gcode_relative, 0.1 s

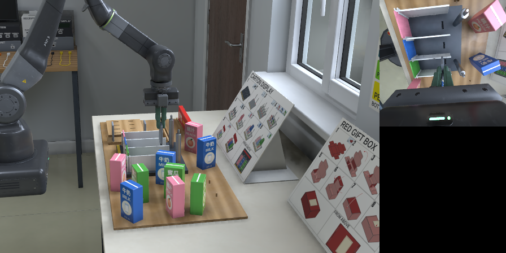R 543 18 961, 0 1 -100, 100 -1 0, 5. Base. Camera 285 -1618 1575, 20 92 -35, 98 -20 2

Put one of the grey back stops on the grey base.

G91 G1 X1.7 Y-4.9 Z-10.6 A0.0 B0.0 C0.0 S0.0
